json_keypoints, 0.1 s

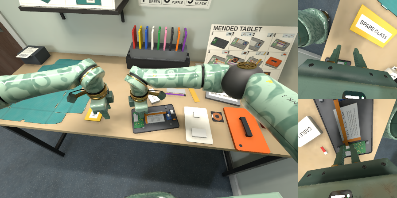R 472 5 34, 0 0 -100, -100 -7 0, 19. L 465 149 70, 1 -1 -100, 100 6 1, 40. Base. Head -4 52. Camera 155 -5 535, 62 -5 -78, -7 -100 0
{"right": {"points": [471.7, 5.3, 153.9, 491.3, 6.2, 33.9, 452.6, 3.3, 33.8]}, "left": {"points": [464.5, 150.3, 190.5, 495.3, 151.1, 70.7, 435.6, 147.3, 70.3]}, "base": [0.0, 0.0, 0.000], "head": [-0.074, 0.899]}

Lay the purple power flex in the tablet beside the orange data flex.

{"right": {"points": [494.9, -14.3, 172.3, 514.4, -14.3, 52.4, 475.7, -15.5, 52.3]}, "left": {"points": [464.4, 150.3, 190.5, 495.2, 151.1, 70.8, 435.6, 147.4, 70.3]}, "head": [-0.073, 0.900]}
